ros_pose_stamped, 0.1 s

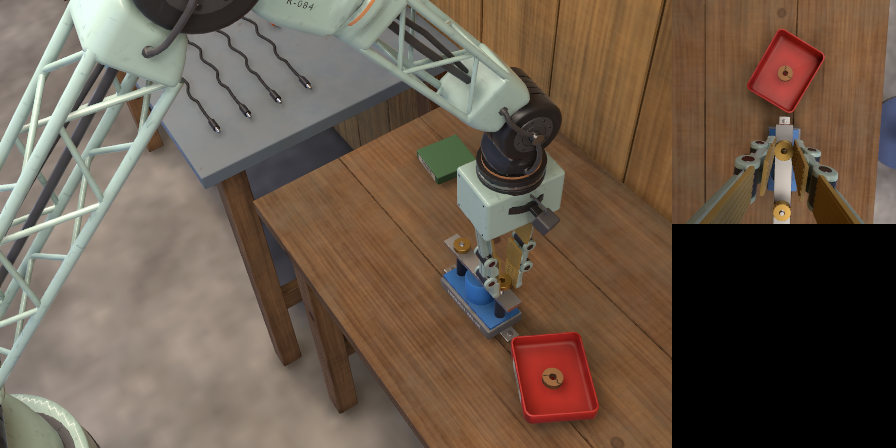R 791 -103 136, 0 0 -100, -99 11 0, 26. Camera 313 -652 1140, 24 60 -76, 86 -50 -12
pose: {position: {x: 0.7911, y: -0.1031, z: 0.1363}, orientation: {x: -0.668, y: 0.744, z: 0.001, w: 0.001}}
gripper: {position: 0.0258}

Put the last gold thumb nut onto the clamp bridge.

pose: {position: {x: 0.7912, y: -0.1030, z: 0.1243}, orientation: {x: -0.668, y: 0.744, z: 0.001, w: 0.001}}
gripper: {position: 0.0173}
